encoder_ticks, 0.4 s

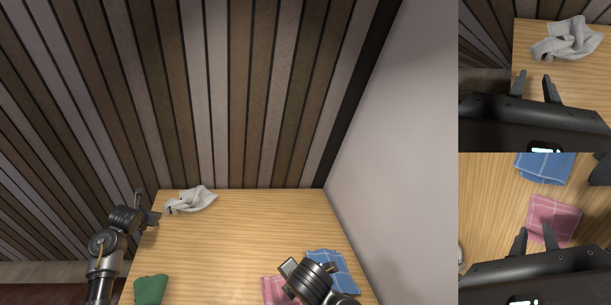R joints -7 7 -16 128 -28 -104 100, 372 -191 931, 33 -9 -94, -79 -57 -22, 30. L joints 14 4 11 91 -28 -67 8, 616 300 912, 61 -6 -79, -16 -99 -5, 33. Torso joints 901. Base. Head 0 38. Camera 136 0 1610, 79 0 -62, 0 -100 0
1965,2124,1864,3509,1727,864,3187,30,2207,2088,2172,3085,1727,1290,2140,33,901,0,0,2048,2048,2481

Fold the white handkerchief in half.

2013,2111,1868,3485,1713,862,3010,31,2223,2093,2200,3050,1697,1312,2132,36,901,0,0,2048,2047,2481
